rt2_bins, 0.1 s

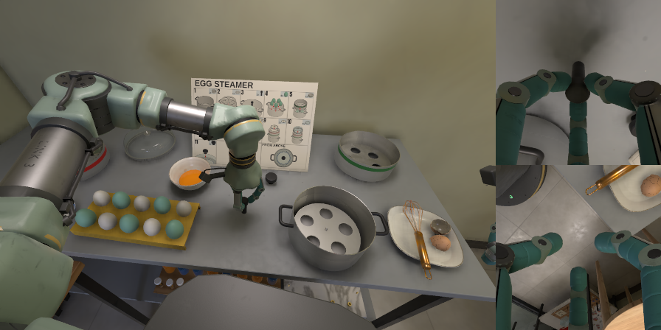R 351 -348 217, 0 0 -100, 41 -91 0, 36, tips 0 -26 146, 22 13 147, -22 13 147. L 453 118 79, 0 0 -100, 54 84 0, 17, tips 0 15 146, 14 -8 146, -15 -9 147. Base. Head 14 44. Camera 106 19 566, 69 17 -70, 24 -97 0

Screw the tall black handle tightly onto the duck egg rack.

0 128 128 128 128 128 128 191 128 128 128 128 128 128 128 128 128 128 116 142 128 128 138 251 128 128 128 128 128 128 128 128 128 128 128 128 128 128
